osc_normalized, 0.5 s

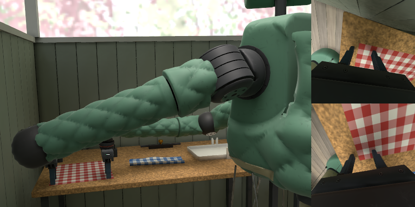R 736 272 21, 2 -1 -100, 92 -39 2, 52. L 827 490 22, 1 0 -100, 92 -39 1, 52. Base. Camera -472 897 510, 79 -60 -13, -60 -80 -3

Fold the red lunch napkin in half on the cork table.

[0.006, -0.013, 0.000, 0.000, 0.000, 0.000, 0.06, 0.006, -0.016, 0.004, 0.000, 0.000, 0.000, 0.05, 0.000, 0.000, 0.000]
